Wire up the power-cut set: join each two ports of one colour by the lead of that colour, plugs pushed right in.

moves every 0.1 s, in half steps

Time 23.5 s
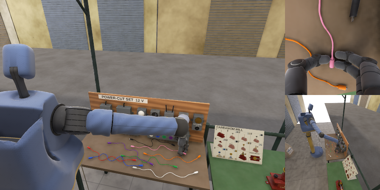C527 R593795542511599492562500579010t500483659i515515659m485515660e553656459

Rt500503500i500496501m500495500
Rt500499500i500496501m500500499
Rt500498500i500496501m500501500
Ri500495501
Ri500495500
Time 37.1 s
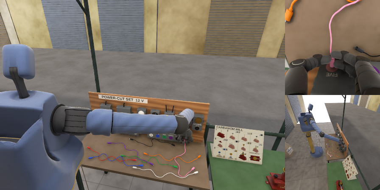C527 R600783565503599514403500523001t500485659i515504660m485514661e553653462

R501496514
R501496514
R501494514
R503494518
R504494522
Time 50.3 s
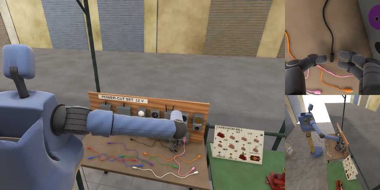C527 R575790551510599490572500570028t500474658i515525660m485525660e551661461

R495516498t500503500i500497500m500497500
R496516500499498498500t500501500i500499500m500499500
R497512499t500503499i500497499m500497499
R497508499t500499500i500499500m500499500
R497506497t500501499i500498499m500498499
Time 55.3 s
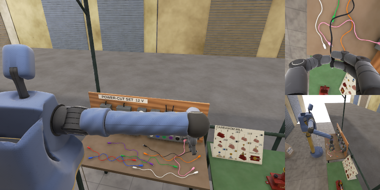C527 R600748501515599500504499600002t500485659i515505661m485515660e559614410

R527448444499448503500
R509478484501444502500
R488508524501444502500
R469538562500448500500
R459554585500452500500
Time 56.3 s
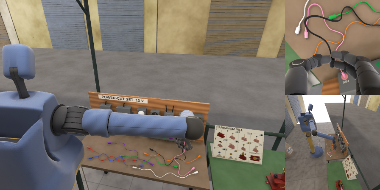C527 R587767531507599511423498564002t500485659i515505661m485515660e560630424

R456558591500458500500e492582583
R467548584500464500500e489566575
R480534575502472499500
R491524559501480497500
R497518551501484497500t500508496i500493496m500494497
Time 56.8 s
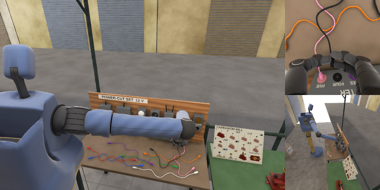C527 R581779552504599513408498540002t500485659i515505661m485515660e558646442

R503514544502486499500t500507497i500494497m500495498
R505510539502490499500
R503502523t500507496
R499498507499498498500i500493496m500494497
hold
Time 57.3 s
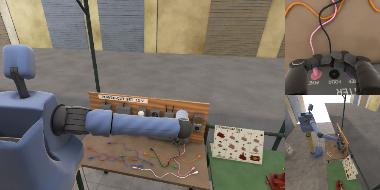C527 R582781559503599513406499533002t500485659i515505661m485515661e556652450

R497496497
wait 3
Rt500508495i500492495m500493496
hold
Rt500509495
hold
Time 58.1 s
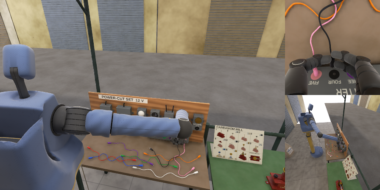C527 R582781559503599513406499534002t500485659i515505661m485515660e556652450

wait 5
R498496501
R500498504
R499500507498498501500
R499500509496498501500
R497498510
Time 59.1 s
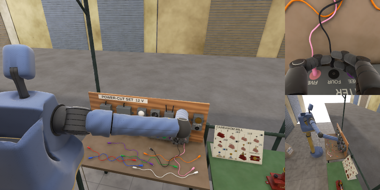C527 R582782561502599511406498533002t500485659i515505661m485515660e555653453

R499498509497498499500
R499500509496498500500
R497500510
R499500509496498501500
R501498508
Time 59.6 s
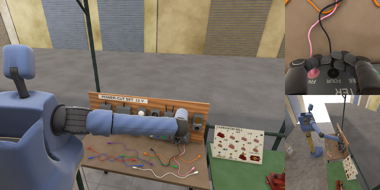C527 R583783564501600508405499531002t500485659i515505661m485515660e553656458

R499500509497498499500
R499500509
R499498509497500499500
R499498509
R497498510
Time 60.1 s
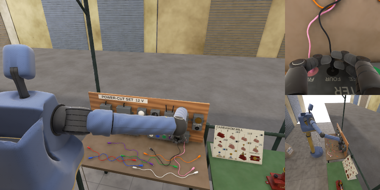C527 R583784566502600507405500531002t500485659i515505661m485515660e552658463

R499496509
R501494508500500500500
R502494510
R497496497t500510494i500491495m500492496
hold
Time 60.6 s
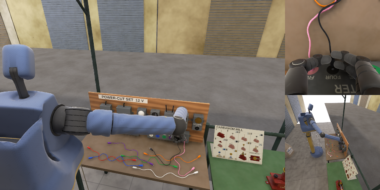C527 R583784567502600507405500531001t500485660i515504660m485514660e551658465

hold
Rm500492497
hold
hold
Rt500511493i500493496
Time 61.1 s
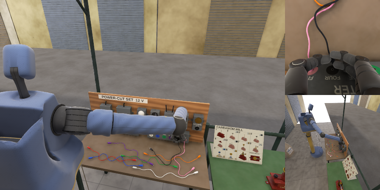C527 R583784567502600506405499531000t500485660i515502659m485513659e551658465

R500496500t500513492m500491497
R499496503i500492496
R497496503m500491496
R499496503t500514491i500492495
R499496503m500490496
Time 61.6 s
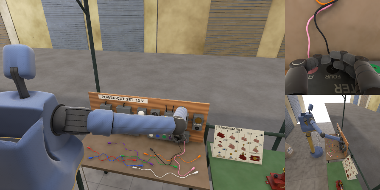C527 R584784568501600506405499531000t500485661i515501660m485512659e551658466

R499496503t500515490
R499496503t500512492i500492495m500495498
R499496503t500508494i500494497m500501501
R497496503
R498496505t500508495
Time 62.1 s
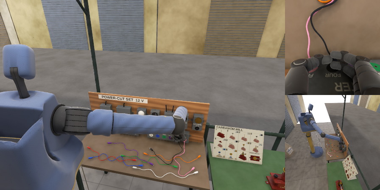C527 R584784569501600506405499531000t500488660i515503660m485505657e550659467

R498496505i500494498
Rt500506496i500496498m500502501
R499496503500500500500t500504497i500497499m500503502
R499496503
R496494501
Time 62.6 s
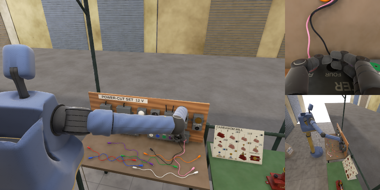C527 R584784570501600507405499530000t500488660i515503660m485507658e550659468

R496496500
hold
R496494500
R495492498
R497492499
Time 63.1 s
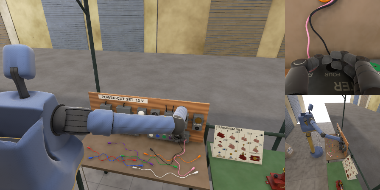C527 R584784570501600507405499530000t500488660i515503660m485507659e550659467

R498494501
R499496503
hold
R499494503
R500494500
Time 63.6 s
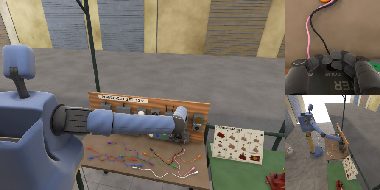C527 R584784570501600507405499530000t500488660i515503660m485508659e550659468

R501496497
R499496498
R498496501
R499496503
hold
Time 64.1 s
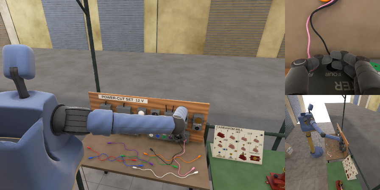C527 R584784570501600507404499530000t500488660i515503660m485508659e550659468

R500496504
R499496503
R500498500
hold
hold
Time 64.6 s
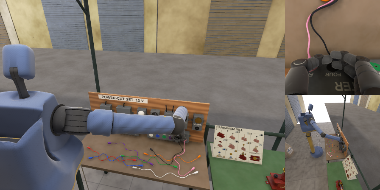C527 R584784570501600507404499529000t500488660i515503660m485509659e550659468

R499496503
hold
hold
R498498501
R496496500
hold
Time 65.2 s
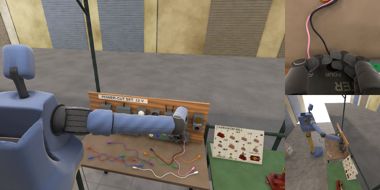C527 R584784570501600507404499529000t500488660i515503660m485508659e550659468

R498496501
R499496503
hold
R497496503
R496498501
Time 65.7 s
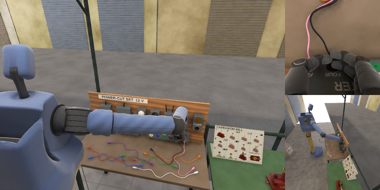C527 R584784570501600507404499529000t500488660i515503660m485508659e550659468

R496496500
hold
R499496503
hold
R498494505
